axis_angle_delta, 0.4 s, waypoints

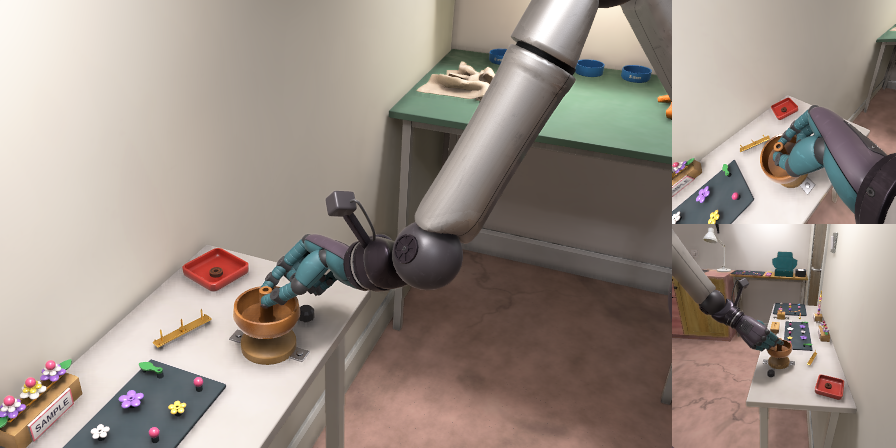R 654 -34 88, 77 16 -62, 21 -98 0, 4, tips 15 32 124, 16 58 126, 7 45 63, -10 43 56, -22 42 51. Camera 507 717 640, 7 -86 -51, -100 -8 0

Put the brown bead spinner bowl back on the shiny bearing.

position: 0.0 0.0 -1.2; gripper: 0.0; thumb: 0.1 0.4 -0.2; index: 0.0 -0.5 -0.1; middle: 0.0 -0.1 0.0; ring: 0.0 0.0 0.0; little: 0.0 0.0 0.0
